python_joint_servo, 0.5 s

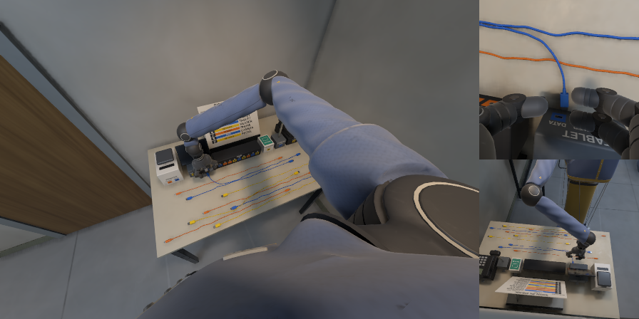R joints 80 18 -114 90 -70 -14 69, 724 -60 76, 4 -14 -99, -7 99 -14, 26, tips 0 -25 159, 15 23 160, -15 24 160. Torso joints 930. Base. Camera 128 -33 938, 56 -23 -79, -38 -92 0
arm.servo_j([1.402, 0.313, -1.990, 1.577, -1.224, -0.247, 1.211])
arm.gripper.move(0.026)
arm.move_thumb(0.000, -0.025, 0.159)
arm.move_index(0.015, 0.023, 0.160)
arm.move_middle(-0.015, 0.024, 0.160)
torso.move(0.930)
base.move(0.000, 0.000, 0.000)

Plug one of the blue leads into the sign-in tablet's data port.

arm.servo_j([1.399, 0.352, -2.020, 1.571, -1.076, -0.246, 0.930])
arm.move_index(0.015, 0.024, 0.160)
arm.move_middle(-0.015, 0.023, 0.161)
